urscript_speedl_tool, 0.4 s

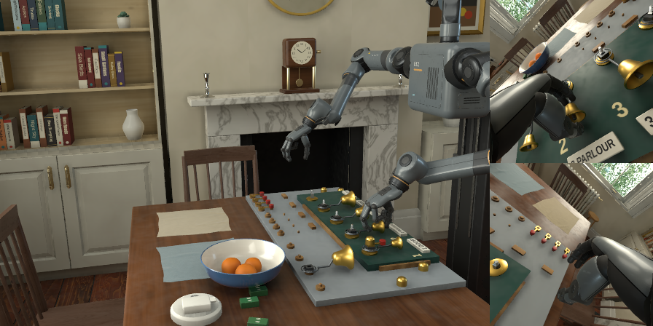R 202 472 1979, 1 100 0, -98 1 -20, 54, tips 17 11 123, 27 82 125, 6 82 125, -13 40 67. L 409 588 1482, 1 100 0, 98 -1 19, 46, tips 16 -16 123, 26 -79 125, 6 -80 125, -13 -41 62. Base. Camera 654, -1 24 97, 100 3 0

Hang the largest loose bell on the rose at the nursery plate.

speedl(in_tool([0.000, 0.000, 0.000, 0.00, 0.00, 0.00]), a=5) # right
rq_move(111) # right
set_thumb([0.000, 0.000, 0.000]) # right
set_index([0.000, 0.000, 0.000]) # right
set_middle([0.000, 0.000, 0.000]) # right
set_ring([0.000, 0.000, 0.000]) # right
speedl(in_tool([-0.001, 0.001, -0.069, 0.00, 0.00, 0.00]), a=5) # left
rq_move(135) # left
set_thumb([0.000, 0.000, 0.000]) # left
set_index([0.000, 0.000, 0.000]) # left
set_middle([0.000, 0.002, 0.000]) # left
set_ring([0.000, 0.001, 0.005]) # left
set_base([0.000, 0.000, 0.000])
